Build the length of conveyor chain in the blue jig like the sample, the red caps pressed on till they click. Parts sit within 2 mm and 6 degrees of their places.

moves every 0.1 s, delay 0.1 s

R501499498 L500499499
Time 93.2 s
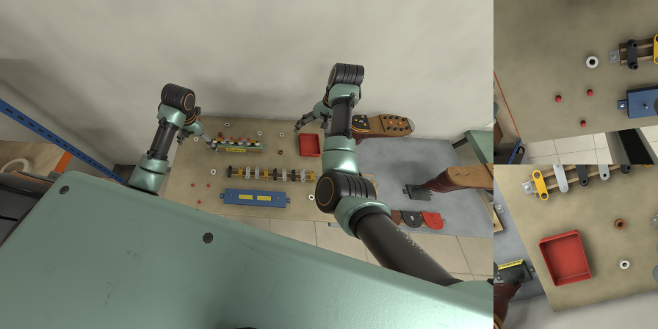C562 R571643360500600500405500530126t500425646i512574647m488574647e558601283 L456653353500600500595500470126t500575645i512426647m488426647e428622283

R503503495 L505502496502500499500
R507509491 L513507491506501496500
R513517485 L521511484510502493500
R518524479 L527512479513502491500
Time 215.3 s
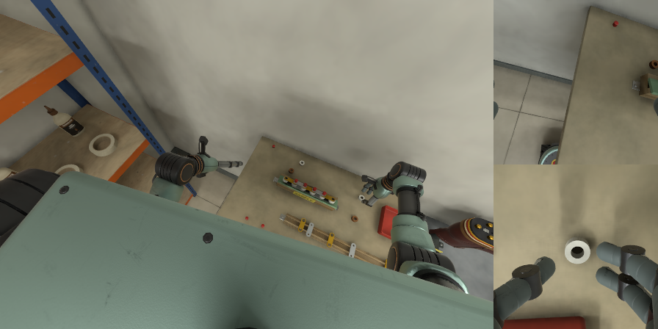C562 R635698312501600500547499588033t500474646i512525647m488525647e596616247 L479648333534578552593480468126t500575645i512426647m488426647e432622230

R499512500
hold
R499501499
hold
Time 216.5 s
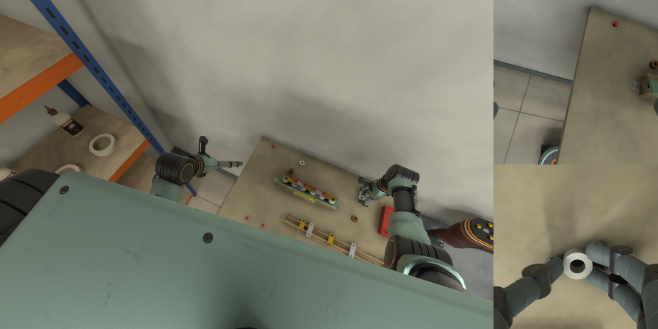C562 R634702312500600500547500588016t500482646i512516647m488516647e595616249 L479648333534578552593480468126t500575645i512426647m488426647e432622230

Rt500506497i500496498m500496498
R500500499t500507496i500495497m500495497
Rt500507497i500495498m500495498
Rt500507498i500494498m500494498
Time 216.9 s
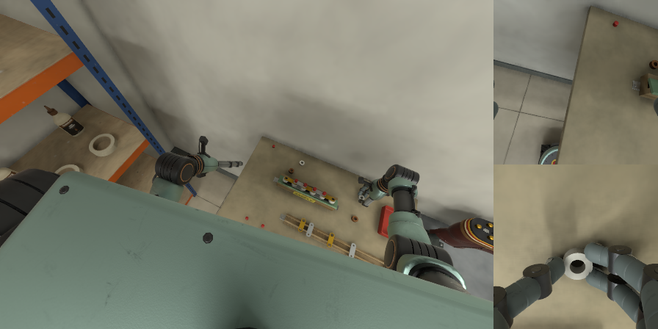C562 R634703312500600500547500588015t500483645i512515646m488515646e595616249 L479648333534578552593480468126t500575645i512426647m488426647e432622230

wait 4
R500499499
hold
hold
R500499499
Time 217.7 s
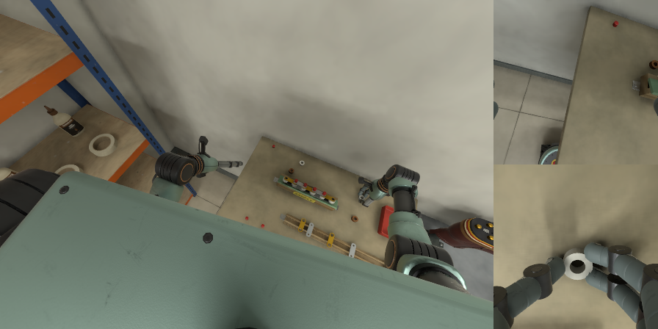C562 R635703312500600500547500588015t500483645i512515646m488515646e596616249 L479648333534578552593480468126t500575645i512426647m488426647e432622230

hold
R500498499
R499490499
R499482499
R499478499
R499481499
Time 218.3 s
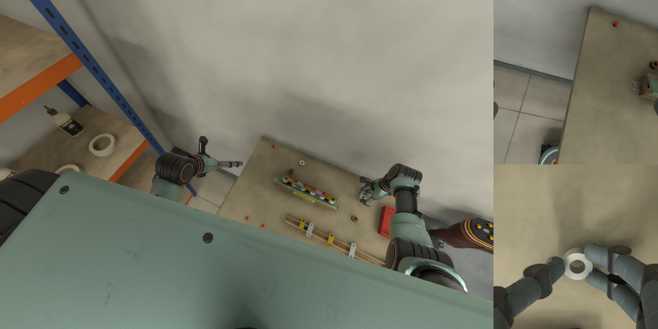C562 R635698312500600500547500588015t500483645i512515646m488515646e596616245 L479648333534578552593480468126t500575645i512426647m488426647e432622230

R499487499
hold
hold
hold
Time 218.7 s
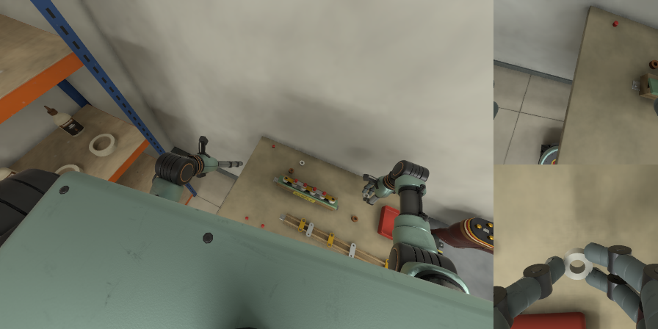C562 R635694312500600500547500588015t500483645i512515646m488515646e596617244 L479648333534578552593480468126t500575645i512426647m488426647e432622230

B497501498
B488506493
B475513485
B461520478
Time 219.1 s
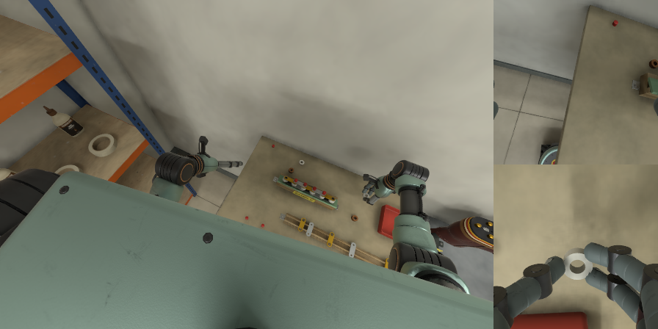C562 R634695311499600500547500588015t500483645i512515646m488515646e594617240 L479648332534578552593480469126t500575645i512426647m488426647e429622227

B451524472
B445527469
B444528468
B446528468
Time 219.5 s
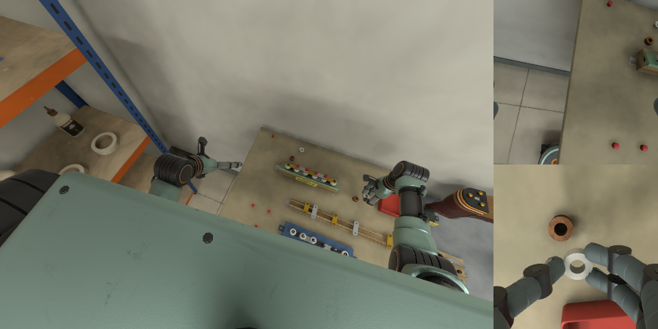C562 R634694311500600501547500588015t500483645i512515646m488515646e596617243 L479648332534578552593480468126t500575645i512426647m488426647e431622229

B453524472
B463519477
B475513485
B488507492
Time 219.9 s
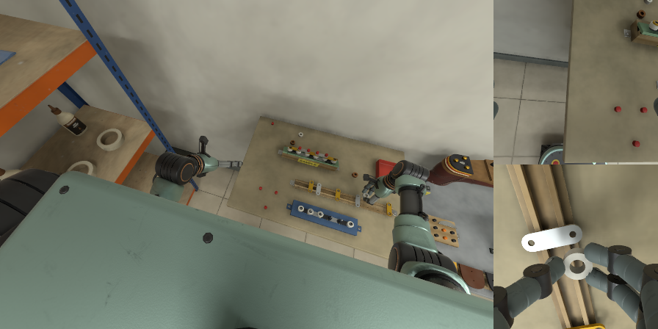C562 R635694313500600501547499588015t500483645i512515646m488515646e597617245 L480648333535578552593480468126t500575645i512426647m488426647e433622231

R502502502499500500500
hold
hold
hold
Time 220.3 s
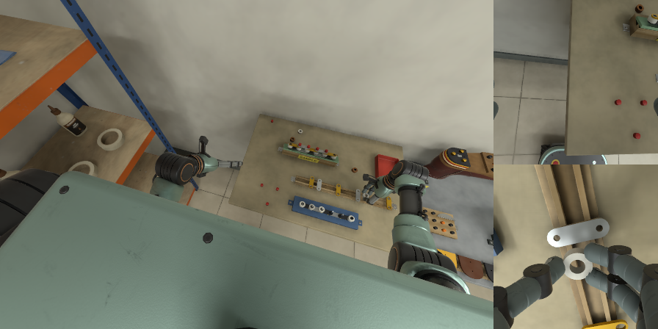C562 R634694312500600500547500588015t500483645i512515646m488515646e596616245 L479648333534578552593480468126t500575645i512426647m488426647e432622230

R498497497
hold
hold
hold
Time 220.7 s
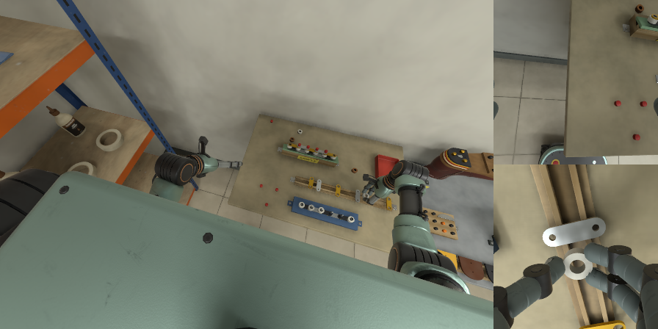C562 R635694312500600500547500588015t500483645i512515646m488515646e597617245 L479648333535578552593480468126t500575645i512426647m488426647e433622230

hold
hold
R490495494500499500500
R478489487500497500500
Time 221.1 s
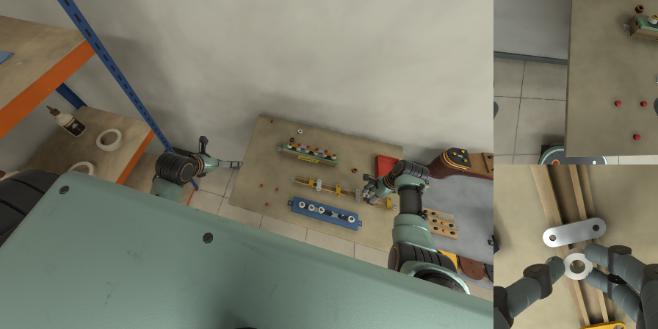C562 R634694312500600500547500588015t500483645i512515646m488515646e596617243 L479648333534578552593480468126t500575645i512426647m488426647e432622229

R466484480501495500500
R459481477501494500500
R453484475500494500500
R452488475500494500500
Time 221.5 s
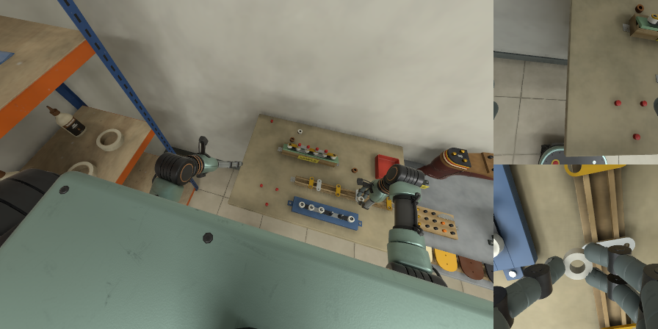C562 R623689306500600501542499591015t500483645i512515646m488515646e592622232 L479648333534578552593480468126t500575645i512426647m488426647e432622230

R453496475500494501500
R456502477500494501500
R466507481500495501500
R476509487500496500500
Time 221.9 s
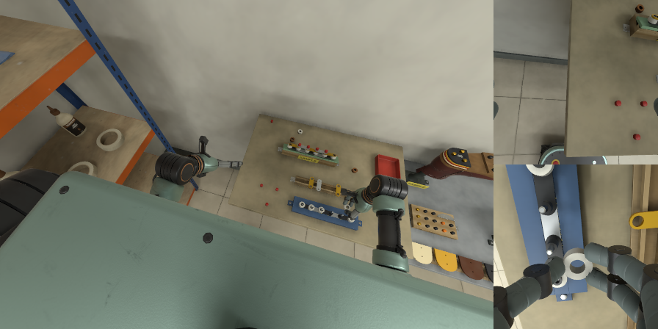C562 R602687295500600501533499594015t500483645i512515646m488515646e578627218 L479648333534578552593480468126t500575645i512426647m488426647e433622230

R489506494
R496502498
hold
hold
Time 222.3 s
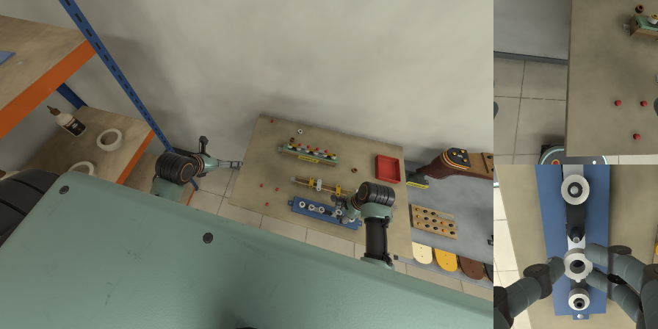C562 R598689293500600501531499595015t500483645i512515646m488515646e575627217 L479648333535578552593480468126t500575645i512426647m488426647e433622230

R496500499504500499500
R491500499508500498500
R488501498509500497500
R489501499509500497500
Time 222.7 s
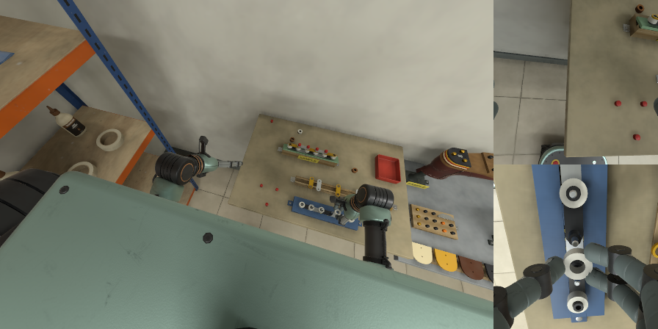C562 R596690293502600508530492595015t500483645i512515646m488515646e571627212 L479648333534578552593480469126t500575645i512426647m488426647e432622230

R493503499506500498500
R497505499
R500508500
R500509500
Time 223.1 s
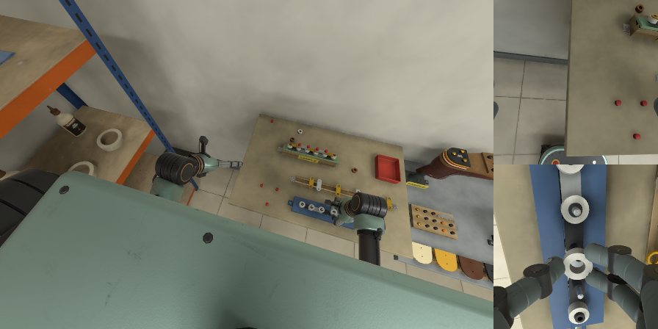C562 R594691294504599515530485594015t500483645i512515646m488515646e569627209 L479648333535578552593480468126t500575645i512426647m488426647e433622230

R500507500
R500504499
R500502500499500500500
R501501502498500501500
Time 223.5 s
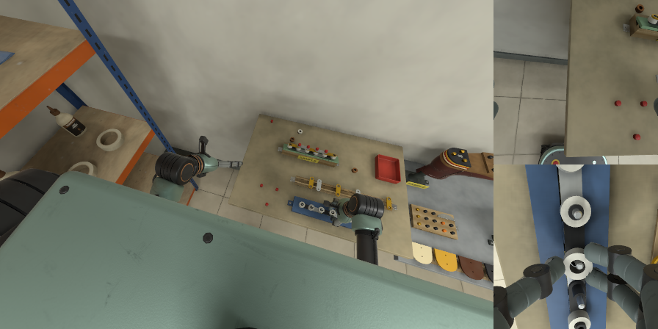C562 R593694294504599514530485594015t500483645i512515646m488515646e568627209 L479648333534578552593480468126t500575645i512426647m488426647e433622230

R501501503492500502500
R501502503487500503500
R500501502490500503500
hold
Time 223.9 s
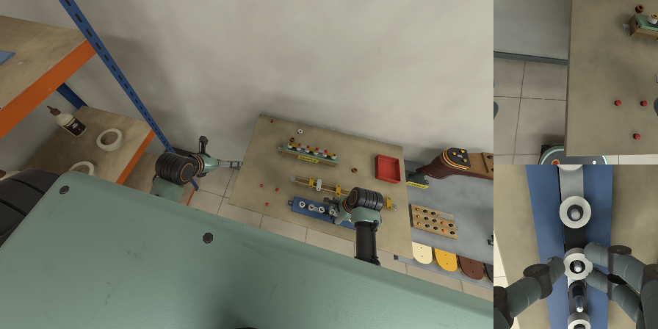C562 R594695295501600502531498595015t500483645i512515646m488515646e570628219 L479648333534578552593480468126t500575645i512426647m488426647e433622230

Rt500508497i500496499m500495499
hold
hold
hold
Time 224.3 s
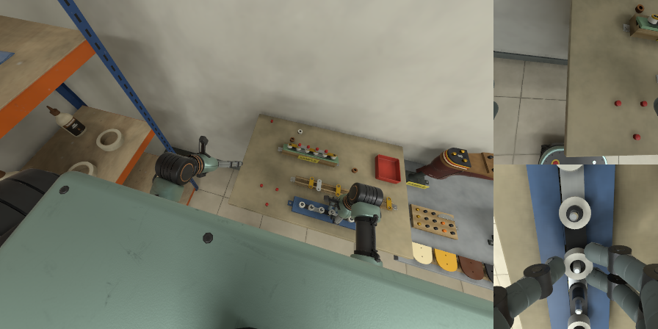C562 R594695295500600501531499595015t500484645i512515647m488516647e570628219 L479648333535578552593480468126t500575645i512426647m488426647e433622230

R500503500
R500506500
R500506499
R500503499t500505498m500495498
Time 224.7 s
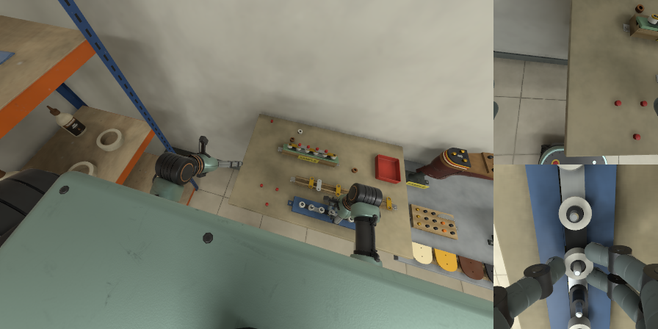C562 R594697294500600501531499595015t500484645i512515647m488516647e570628219 L479648333534578552593480468126t500575645i512426647m488426647e433622230

R499501499t500502500i500499500m500499500
Rt500499500i500501500m500501500
Rt500498500i500502500m500502500
R500500499t500497500i500504500m500504500
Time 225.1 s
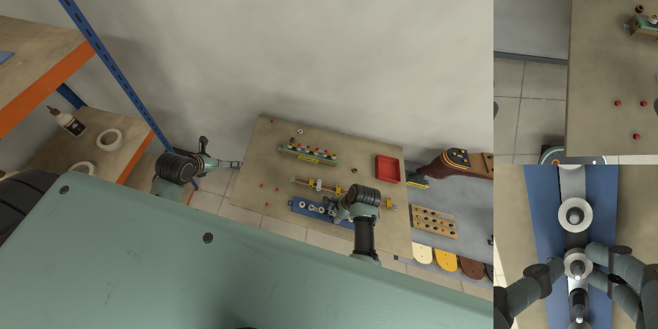C562 R594698295500600501531499595017t500482646i512516647m488516647e570628219 L479648333534578552593480468126t500575645i512426647m488426647e433622230

Rt500496500i500505500m500505500
Rt500494500i500507500m500507500
hold
hold
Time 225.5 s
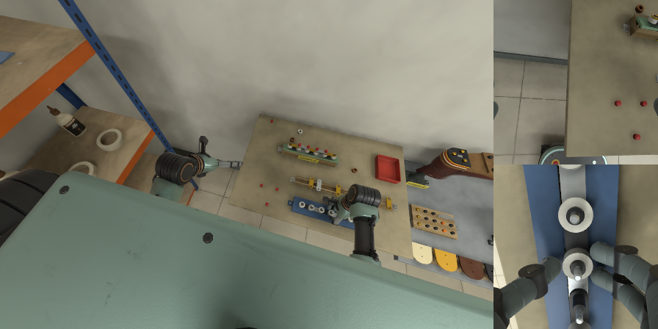C562 R594698294500600501531499595028t500477646i512522647m488522647e570628219 L479648333534578552593480468126t500575645i512426647m488426647e433622230

hold
hold
hold
R499487499
R499474499
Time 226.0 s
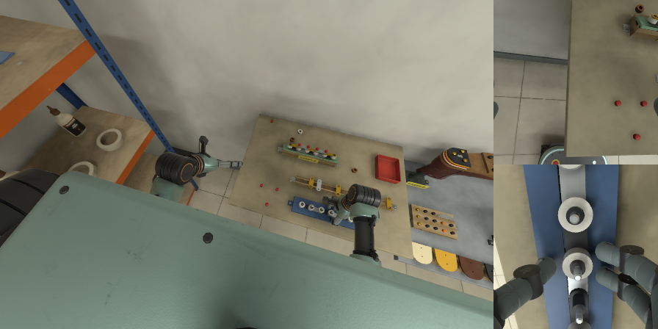C562 R594698294500600501531499595032t500475646i512524647m488524647e570628219 L479648333534578552593480468126t500575645i512426647m488426647e433622230

R500461499
R500455499
R500458499
R500469499
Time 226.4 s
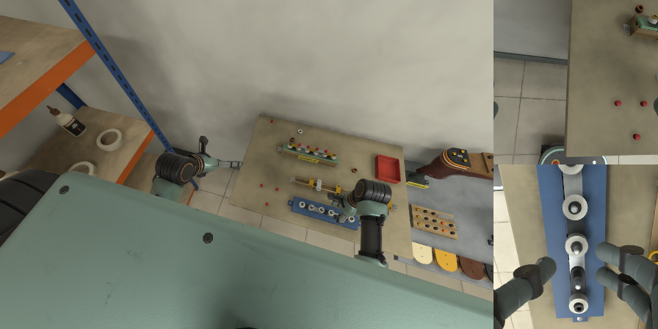C562 R594682294500600501531499595032t500475646i512524647m488525647e572628217 L479648333535578552593480468126t500575645i512426647m488426647e433622230

R500484499
R500493499
hold
hold
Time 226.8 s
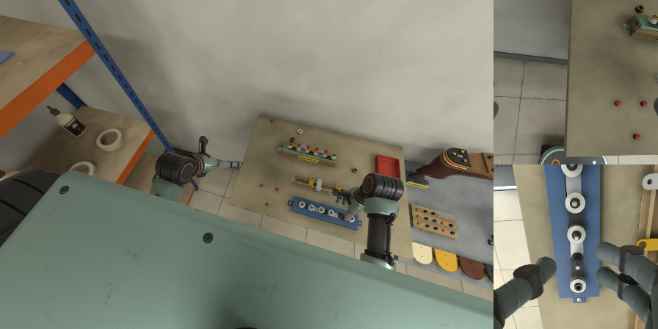C562 R594676294500600501531499595032t500475646i512524647m488525647e573628218 L479648333534578552593480468126t500575645i512426647m488426647e433622230

hold
B507502505
B519505514
B535508525
B547511534
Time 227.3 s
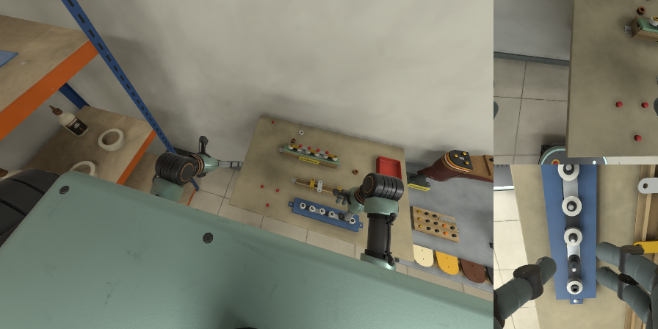C561 R594676296500600502530498595032t500475646i512524647m488525647e574628224 L479647334534578553593480468126t500575645i512426647m488426647e433622235

R500502509 B556514539
B561516543
B563516546
B560515544
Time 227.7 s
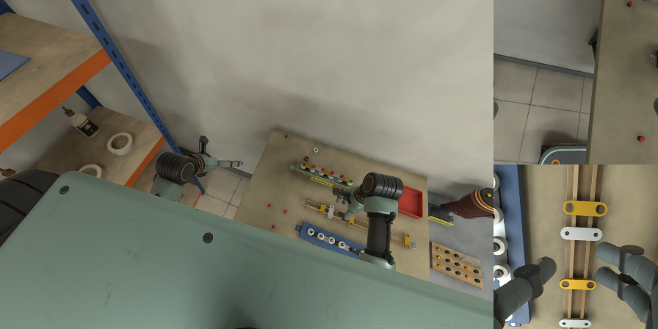C562 R594676294500600501531499595032t500475646i512524647m488525647e573628222 L479648333534578552593480469126t500575645i512426647m488426647e432622232

B554514540
R499498496500500500500 B545512533
B532508524
B519505514
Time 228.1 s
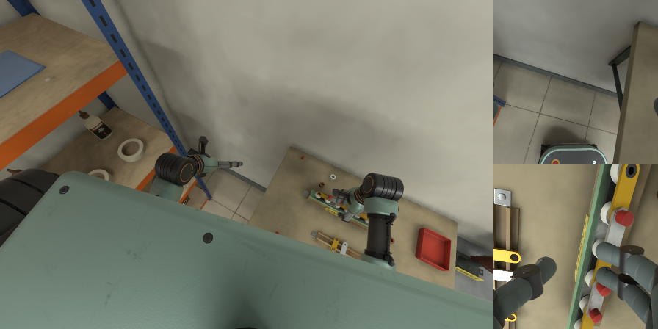C562 R594676293500600500531500595032t500475646i512524647m488525647e573627217 L479648332535578552593480469126t500575645i512426647m488426647e432622229

hold
hold
hold
hold
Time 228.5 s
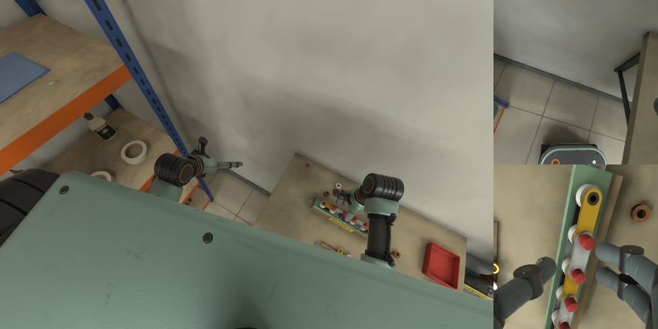C562 R594676293500600500531500595032t500475646i512524647m488525647e573627216 L479648332535578552593480468126t500575645i512426647m488426647e432622228

hold
hold
hold
hold
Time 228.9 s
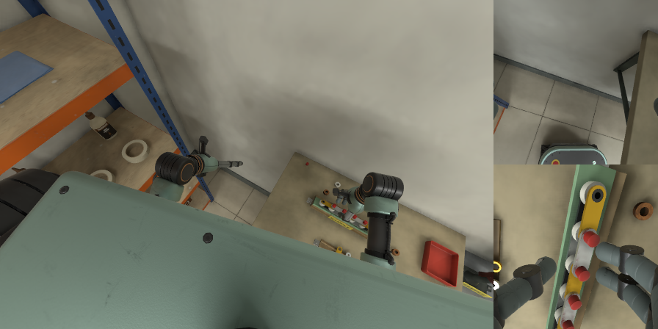C562 R594676294500600501531500595032t500475646i512524647m488525647e573628218 L479648333534578552593480469126t500575645i512426647m488426647e433622230

hold
R504498506500498500500t500499500
R509497516500495500500
R514497529500492500500t500499500
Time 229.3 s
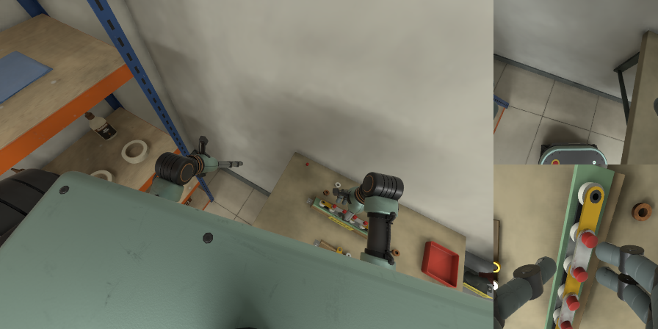C562 R595676297500600501529500596033t500475646i512524647m488525647e575628222 L479648333535578552593480468126t500575645i512426647m488426647e433622231

R518499537500489500500
R521502542500488500500
R521507540500487500500
R518518535501487499500
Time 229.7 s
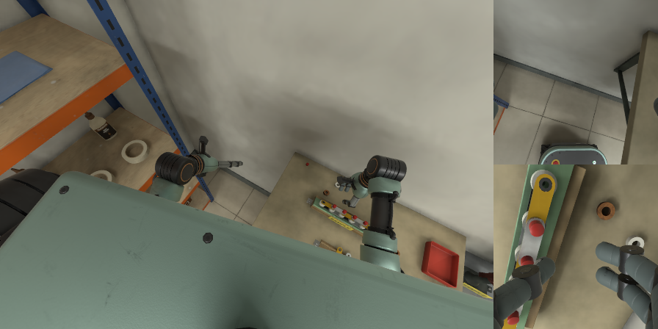C562 R603676311499600500514500599033t500474646i512524647m488525647e579625238 L479648333534578552593480469126t500575645i512426647m488426647e433622230

R514529528501487499500
R512536523501487499500
R511535521501488500500
R508529517500491500500
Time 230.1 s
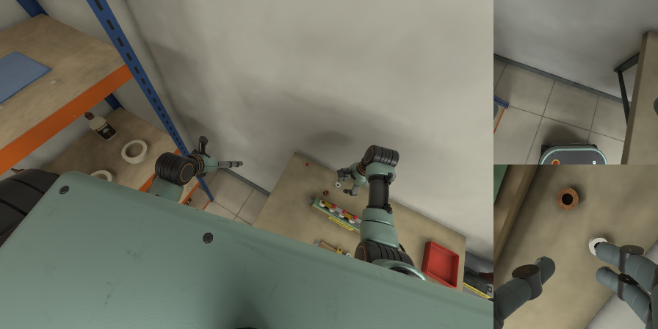C562 R609687322500600500497500600033t500474646i512524647m488525647e581622248 L479648333534578552593480469126t500575645i512426647m488426647e432622230

R506521512500494500500
R503511506501496499500
hold
R499499498
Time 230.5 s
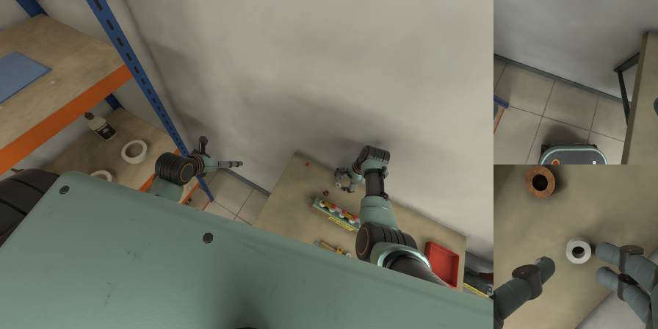C562 R611696328500600500487500599033t500474646i512524647m488525647e582618256 L479648332534578552593480469126t500575645i512426647m488426647e432622229

hold
hold
hold
R499507500
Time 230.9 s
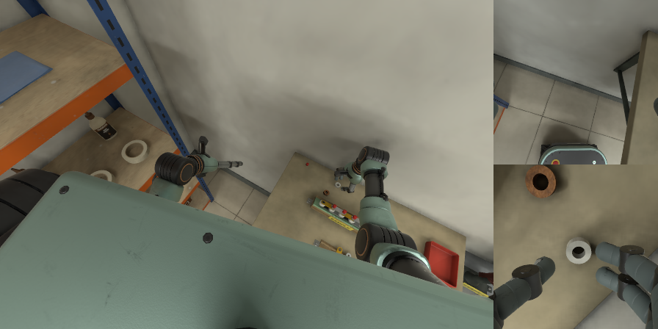C562 R612696328500600501487499599033t500474646i512524647m488525647e582618256 L479648333535578552593480468126t500575645i512426647m488426647e432622230

R499514500
R498516499
R499511499
R499506499
